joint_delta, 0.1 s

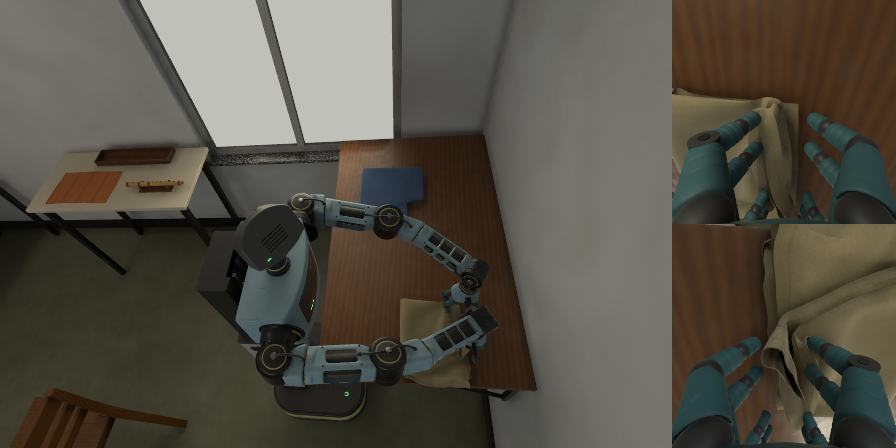R joints 83 0 -106 34 -75 78 31, 586 -58 48, -9 5 -99, -100 -3 9, 47, tips 18 -32 131, 19 32 132, -19 31 131, -19 -32 132. L joints 83 3 -103 36 -77 80 34, 579 69 46, -13 -5 -99, 99 3 -13, 47, tips 18 32 131, 19 -32 131, -19 -32 131, -19 32 131. Torso joints 691. Base. Camera 372 -481 1326, -16 57 -81, 99 8 -13

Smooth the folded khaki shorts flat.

R507516493539488478524501t500500500i500500500m500500500r500500500 L505518494539489477522500t500500500i500500500m500500500r500500500 B500500500
